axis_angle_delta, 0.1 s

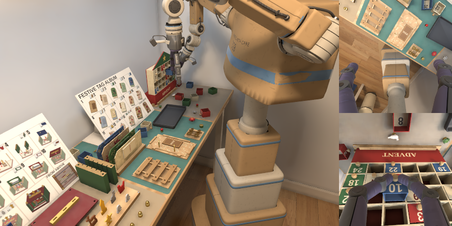R 256 -600 177, 45 -22 -87, 55 83 8, 7, tips 0 -12 146, 0 11 147. L 347 -11 380, 0 0 -100, 0 -100 0, 126, tips 0 75 146, 0 -74 147. Base. Camera 473 807 679, -10 -86 -49, -99 14 -5

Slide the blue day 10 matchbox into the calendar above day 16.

right position: 0.7 -0.4 0.1; rotation: 0.65 -0.49 0.59 0.8; gripper: 0.0; thumb: 0.0 0.4 -0.1; index: 0.0 -0.6 -0.3
left rotation: -0.94 -0.33 -0.06 0.1
base: 0.0 0.0 0.0
